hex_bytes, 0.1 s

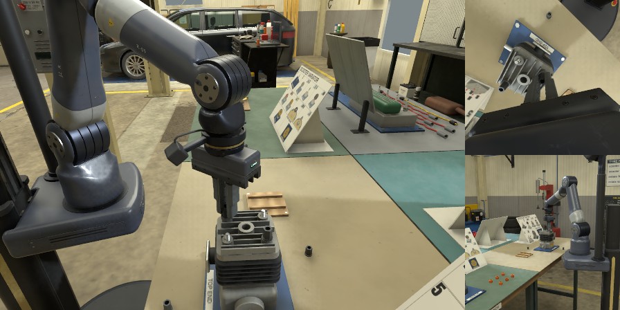R -19 313 405, 0 100 0, -80 0 60, 12. Base. Camera 505, -1 46 89, 100 3 0

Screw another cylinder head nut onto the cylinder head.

7FF800800800815AC2EED800800800
